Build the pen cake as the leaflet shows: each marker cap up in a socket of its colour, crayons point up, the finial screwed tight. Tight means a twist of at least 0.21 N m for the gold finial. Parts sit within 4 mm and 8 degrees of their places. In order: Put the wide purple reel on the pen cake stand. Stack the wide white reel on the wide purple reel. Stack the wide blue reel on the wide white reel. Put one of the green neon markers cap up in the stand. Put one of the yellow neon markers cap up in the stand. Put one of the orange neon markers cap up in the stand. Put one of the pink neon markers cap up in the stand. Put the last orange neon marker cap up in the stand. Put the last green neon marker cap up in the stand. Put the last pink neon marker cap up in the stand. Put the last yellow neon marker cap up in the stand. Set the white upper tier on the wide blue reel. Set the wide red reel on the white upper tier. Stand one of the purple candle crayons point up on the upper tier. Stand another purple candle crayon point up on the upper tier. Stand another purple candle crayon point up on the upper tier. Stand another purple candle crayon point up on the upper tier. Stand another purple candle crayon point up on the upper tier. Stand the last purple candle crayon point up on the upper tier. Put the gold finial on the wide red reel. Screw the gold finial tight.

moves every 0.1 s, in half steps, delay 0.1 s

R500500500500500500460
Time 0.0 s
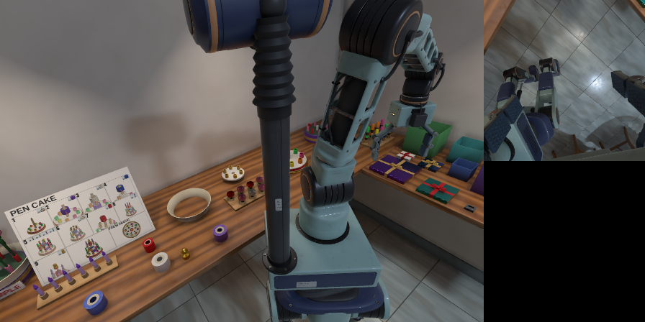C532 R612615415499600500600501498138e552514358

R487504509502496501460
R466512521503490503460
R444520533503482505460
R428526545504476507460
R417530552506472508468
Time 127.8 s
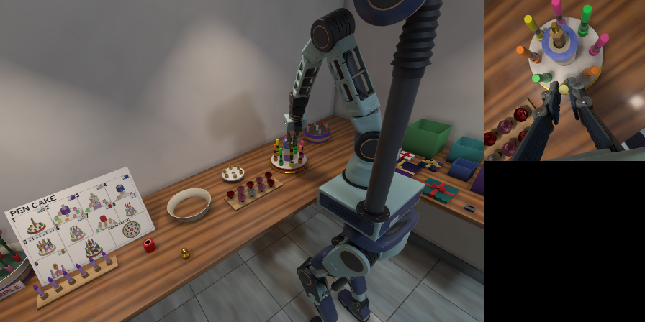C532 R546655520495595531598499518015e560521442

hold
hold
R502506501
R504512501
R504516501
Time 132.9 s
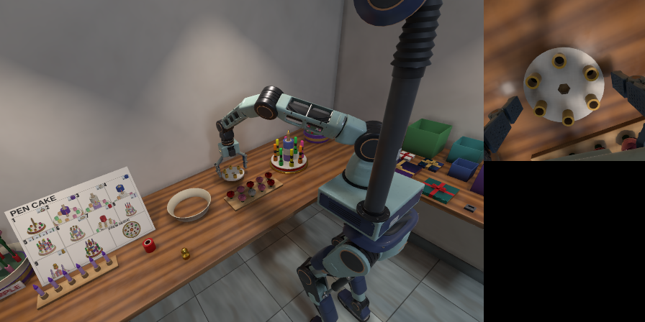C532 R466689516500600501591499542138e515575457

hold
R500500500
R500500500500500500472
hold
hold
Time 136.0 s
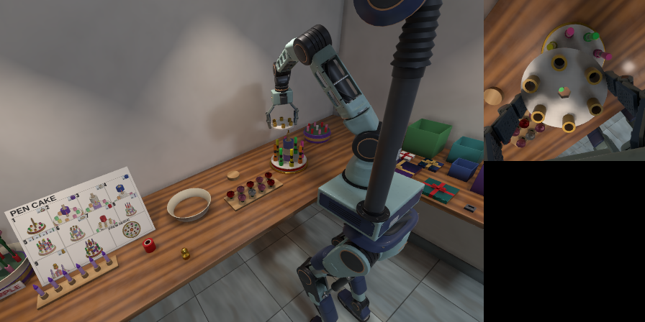C532 R541634538500600501600500507121e552531458

R515538505
R500526500
hold
R500500500500500500500
hold
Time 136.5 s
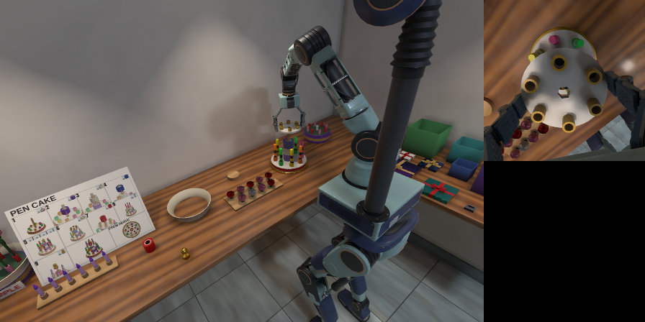C532 R545640540500600501600500505121e552532460

R498500499
R494508500501500498500
R490516499
R492524500502500499500
R498528499
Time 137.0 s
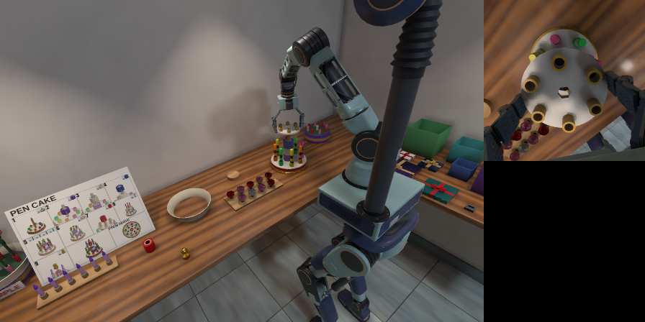C532 R544643540501600501600499505121e550533460

R501532498
R502534501e484516510
R498544499e483520514
R496550499
R497540497500498500500
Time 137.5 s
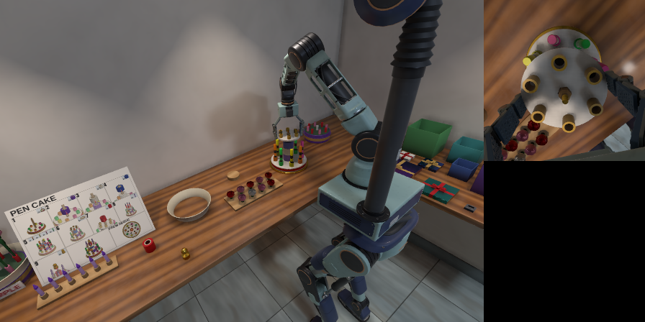C532 R544654540501600502600498505121e547538464

R497528497
R496514499500500500500
hold
R496502499
hold
R496502499500500500516
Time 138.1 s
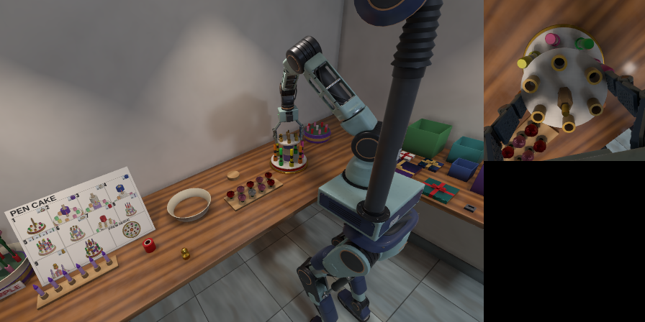C532 R544657540501600502600499505121e546539465

hold
hold
hold
hold
hold
hold
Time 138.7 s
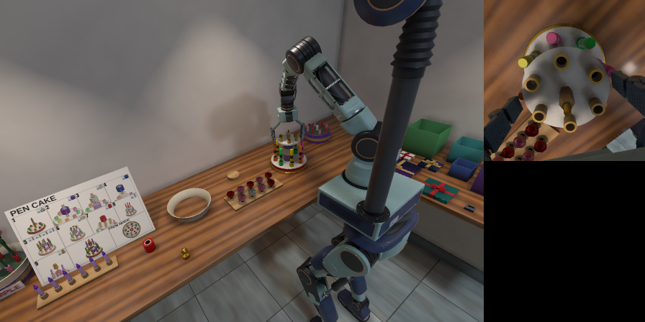C532 R544658539501600502600498505138e546539465

R500476500
R500448500
R500420500
R499404498
R494398492
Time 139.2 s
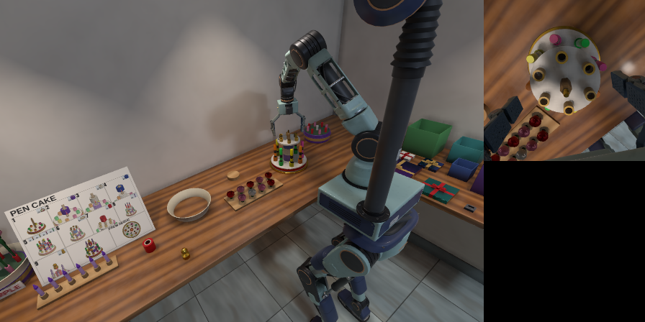C532 R544642539501600502600499505138e550533459

R482408478498496499460
R460450454498492499460e506476454
R437488431498488499460e497480447
R430518420498486499460e494486450
R430532420498486499460
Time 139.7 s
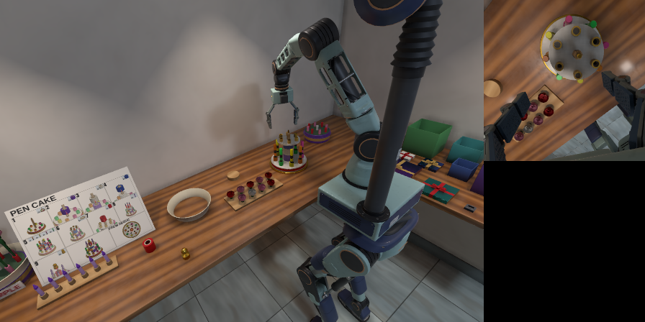C532 R532631525501600502599499514103e553526446

R433536425498486499460
R432538423499486502473
R433536423499486502500
R435536424498486501500
R433538425498486499500
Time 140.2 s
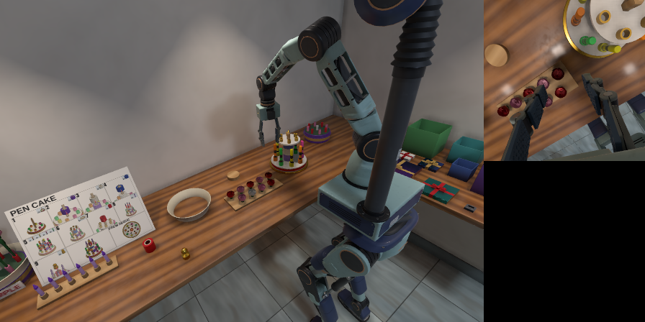C532 R514641504501600501596499527062e550525437

R432540423500486500500e474512469
R433538423499488502500e473512467
R433538423499488502500
R432538423498486501500
R432538423498486501500
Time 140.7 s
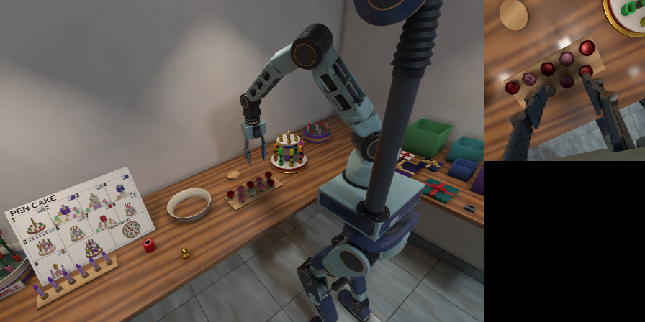C532 R495652482501600501592499538062e542529429

R433536423499486502500
R433536423499486502500
R433536423499486502500
R433538423499486502500
R433538423499488502500e464536466
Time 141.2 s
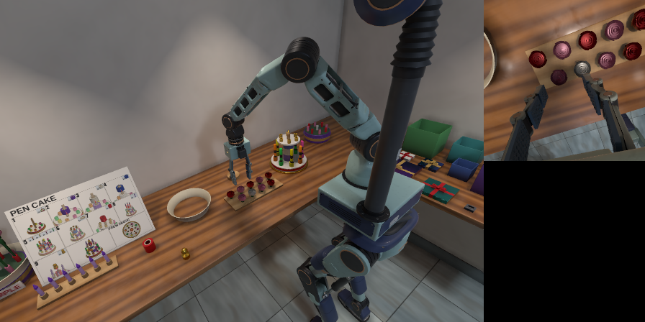C532 R477662461501600501586499550062e533536421

R435538426499488502500e464538466
R447536440499490502500e470534476
R461534457499492502500e475528486
R478522477e485516493
R494506494499498502500e498504499
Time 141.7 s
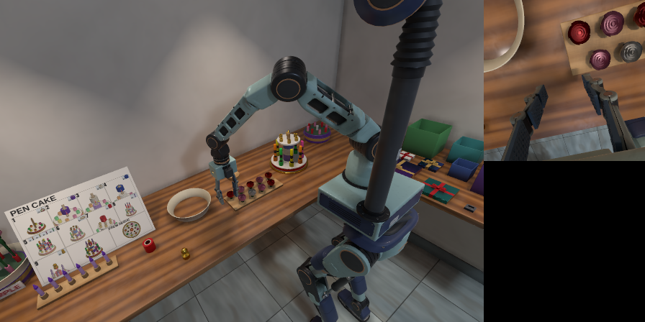C532 R465671446501600501582499557062e525545415

Re501498502
hold
hold
B500502500
B501505500
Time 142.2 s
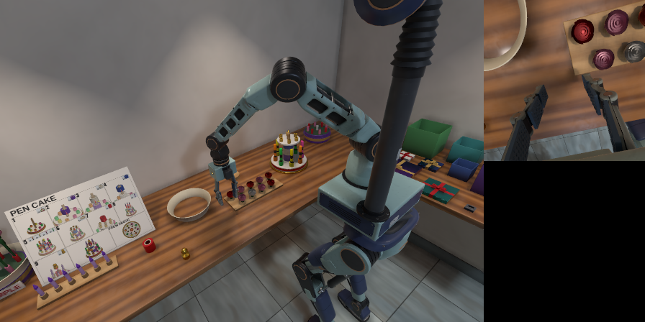C532 R465671446500600500582500558062e525545415

B501509500
B501512500
B502516500
B503519501
B503522501
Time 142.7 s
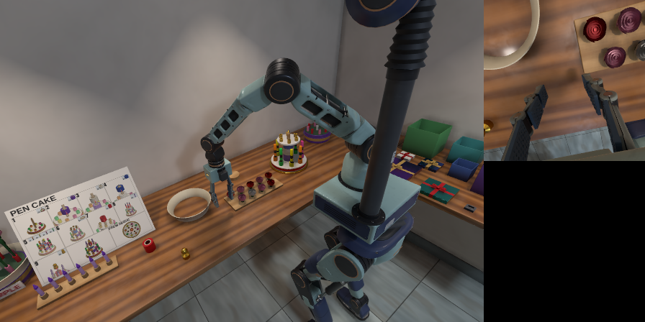C532 R458671443500600500582500558062e518545411

B503525500
B503528500
B503530500
B503532500
B504534500
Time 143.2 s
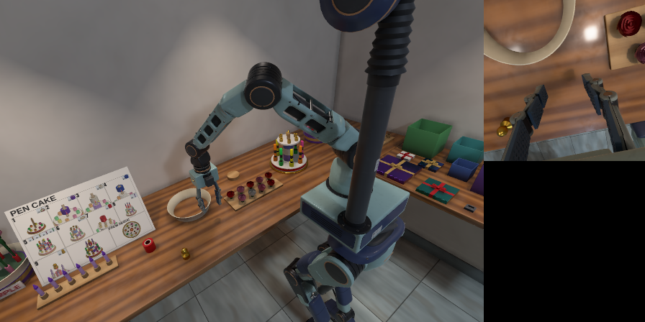C532 R444671435500600500582500558062e505545404

B504536501
B504536501
B504537500
B505538500
B505538500
